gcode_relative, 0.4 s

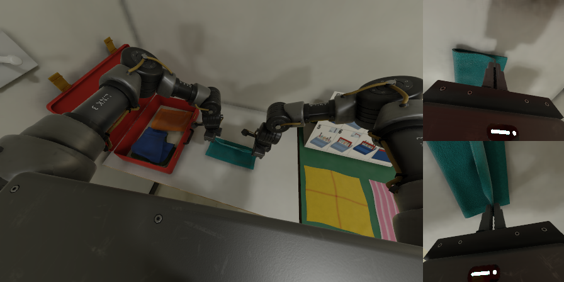R 487 -145 850, 12 2 -99, 98 -16 12, 6. L 532 77 850, 13 -1 -99, 98 -16 13, 3. Base. Head 10 58. Camera 118 12 1499, 52 9 -85, 17 -98 0

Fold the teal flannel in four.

T1 G91 G1 X8.2 Y-1.9 Z-16.8 A-0.2 B0.4 C-0.2 S7.1
T2 G91 G1 X12.3 Y-2.6 Z-16.3 A0.4 B1.0 C-0.6 S0.8
